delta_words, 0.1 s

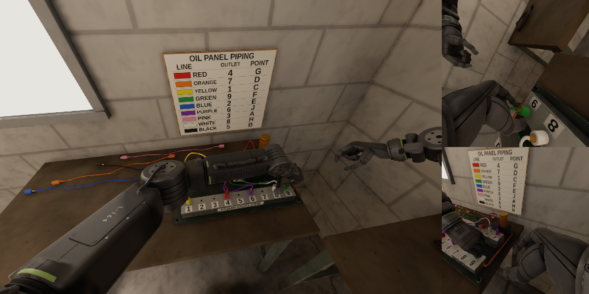R 399 394 353, -56 81 -17, -28 0 96, 17, tips 12 19 104, 13 60 105, 6 37 62, -8 34 55, -18 33 50. L 245 500 351, -2 96 28, -100 0 -6, 13, tips 13 -21 104, 13 -57 105, 5 -37 63, -8 -34 55, -18 -33 50. Base. Head 0 42. Camera 570, 0 67 74, 100 0 0

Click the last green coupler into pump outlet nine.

R right 0 open 1t500500500i500500500m500500500r500500500l500500499 L down 1 near 1 tipaway 0t500500500i499500500m499499501r500500500l500500500
